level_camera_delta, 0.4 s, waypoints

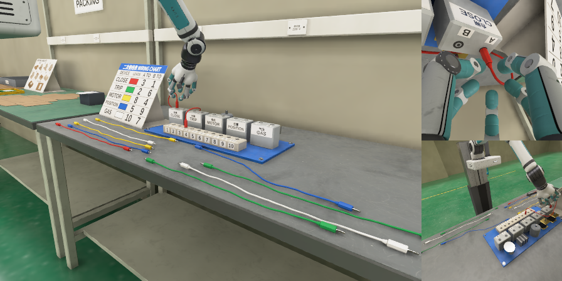R -134 148 1175, -31 79 53, -40 -61 68, 35, tips 0 -26 146, 24 -8 147, 15 21 147, -15 21 146, -24 -8 146. Camera 302, 0 29 96, 100 -2 0

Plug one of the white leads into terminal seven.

R492457426478499484503t500498500i501500500m501501500r499501500l499500500
